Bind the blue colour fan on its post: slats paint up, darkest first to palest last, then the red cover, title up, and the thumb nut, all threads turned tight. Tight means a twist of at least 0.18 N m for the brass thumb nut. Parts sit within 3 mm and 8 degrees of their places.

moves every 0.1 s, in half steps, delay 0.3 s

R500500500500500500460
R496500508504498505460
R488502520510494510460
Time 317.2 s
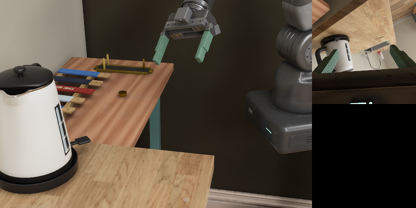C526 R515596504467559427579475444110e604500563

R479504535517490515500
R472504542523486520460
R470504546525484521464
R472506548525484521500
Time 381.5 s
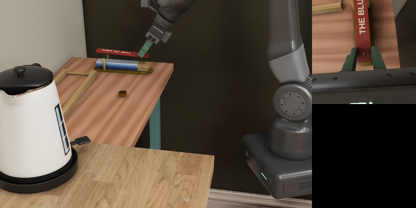C526 R490639634445583512522500598030e584542576

R502510499
R503510498
R503508498
R503508498
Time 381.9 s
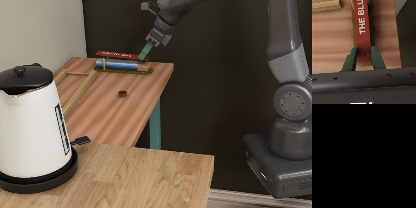C526 R490641634445583512522500598030e582543576

R502510499
R500510500500500497500
R499506498498500491500
R498502497498500491500
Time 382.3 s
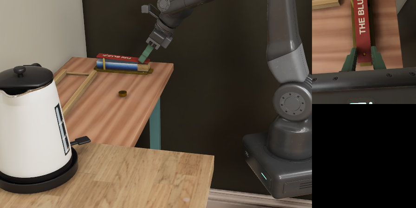C526 R490643634445583512522500598030e581543577

R497502500499500496500
hold
hold
R502500499500500500511
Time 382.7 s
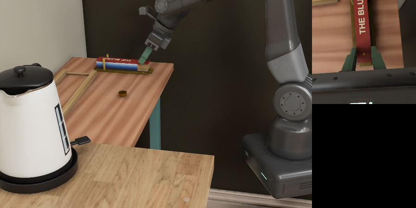C526 R490645634449585511522500598030e579544577

hold
hold
hold
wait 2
R500496497
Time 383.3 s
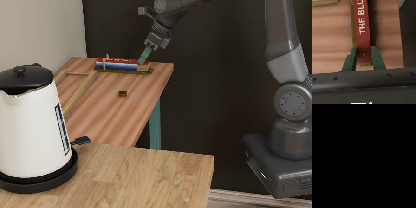C526 R490645634449586511522500598030e579544578

R498474491
R495452481
R487456449
R476472415500498497500
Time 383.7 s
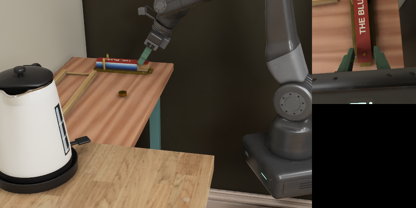C526 R489644634450586511522501598041e579544578

R471488398
R471496396500498497500
R471498396499496498500
R471502396499496498500
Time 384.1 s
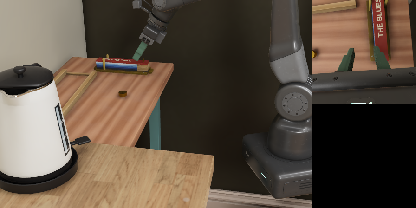C526 R485636620451586511521500598041e584542572

R472514400
R473528404499498498500
R479538425
R486540450
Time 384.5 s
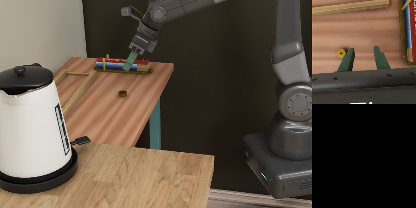C526 R479637597452587510520500598041e584542566

R494526477
R499508493
hold
hold
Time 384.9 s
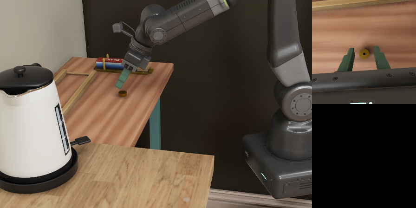C526 R474645583452587509519500598041e578543563

hold
hold
R501498502
R502498503
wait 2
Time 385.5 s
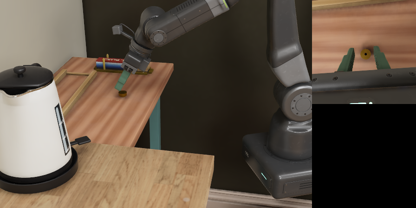C526 R474645583452587509519500598041e577543563

hold
R502514499501486502500
R502528499501474502500
R503534500500470500500
R503530500500472500500
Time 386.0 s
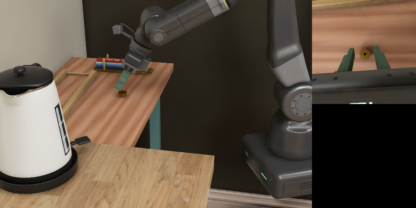C526 R474645583452587509519500598041e578543563

R502516499500482500500
R502504499
hold
hold
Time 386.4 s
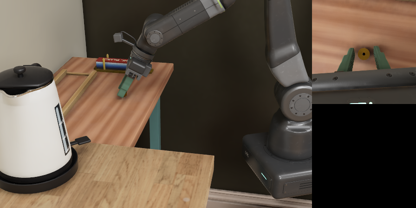C526 R474652583451587499498500600041e574544564

R502500499500500500460
hold
hold
hold
hold
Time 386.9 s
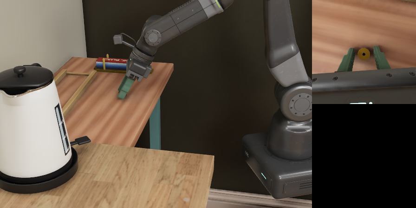C526 R474653583451587498495500600040e573544565

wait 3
R503472500
R501444502
R505428509
R509430521500502500500
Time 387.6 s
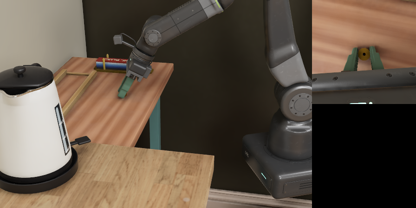C526 R474653583451587498495500600024e573544565

R517450550500508500500
R524476578500514500500
R526492594500516500500
R530500599500516500500
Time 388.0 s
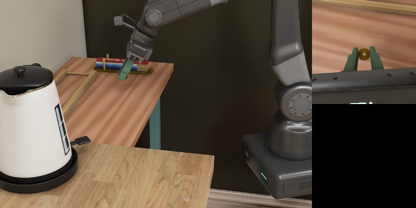C526 R476638587451587499497500600024e582542565

R531504598501516502500
R530504596503516500500
R530502596502514499500
R530500593500514500500
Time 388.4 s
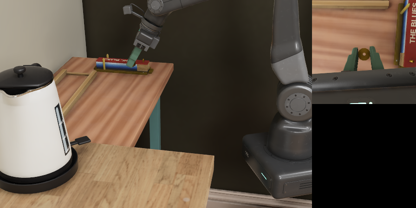C526 R482637608451587504508500600024e584542569

R525500577500512500500
R518502555502510499500
R510500528
R503498508
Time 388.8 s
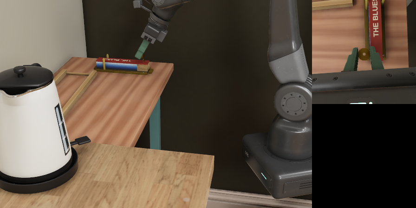C526 R488637629452587509519500598024e583542574

hold
hold
hold
hold
R500498497
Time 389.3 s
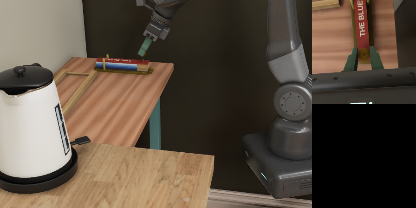C526 R490638634452587511522500597024e582543576

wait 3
R502500496
R502504496
R502506499
R502508499
R502510499
R502510499
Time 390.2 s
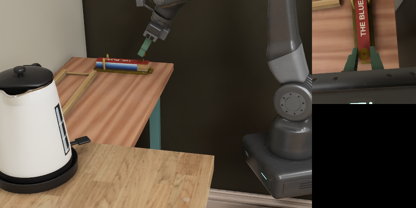C526 R490638634452587511522500597024e582543576

R502510499
R502510499
R502510499
R502510499
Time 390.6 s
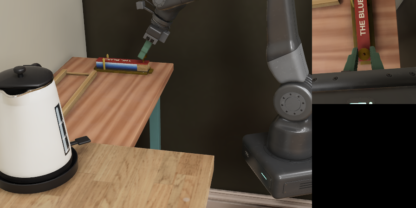C526 R490640634452587511522500597024e581543576

R500506497
R500502497
hold
hold
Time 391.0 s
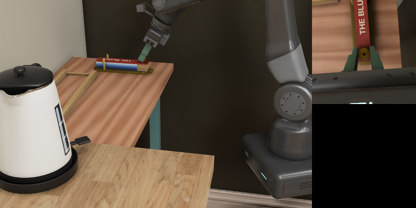C526 R490643634452587511522500597024e580544577

R502498499
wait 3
R499500498500500500513
hold
R502500499
hold
R502498499
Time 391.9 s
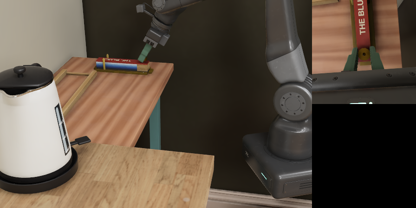C526 R490643634452587511522500597024e579544577

hold
R502498499499498496500
R503502498499492483500
R505504496498486471500
R503502498497482467500
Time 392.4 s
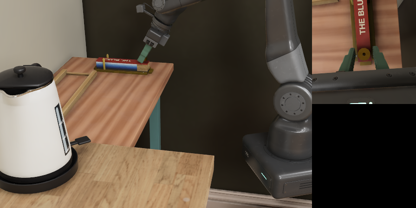C526 R490643634452587511522500597037e579544577

R503500498497482467500
R505500496497484467500
R506500498497484467500
R504498499497484467500
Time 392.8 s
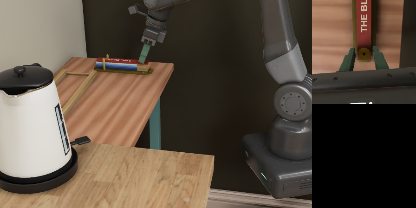C526 R490644634469595506513498599037e574546579

R504498499499470473500
R503498498502434486500
R503498498502404496500
R503498498500392500500
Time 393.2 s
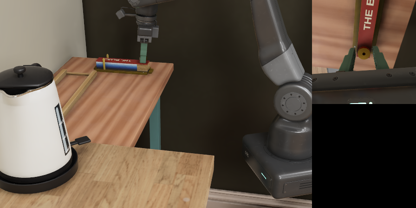C526 R491644633493600501500499600037e564550583

R502500499500390500500
R502498499500392500500
R502498499500392500500
R502498499498390501500
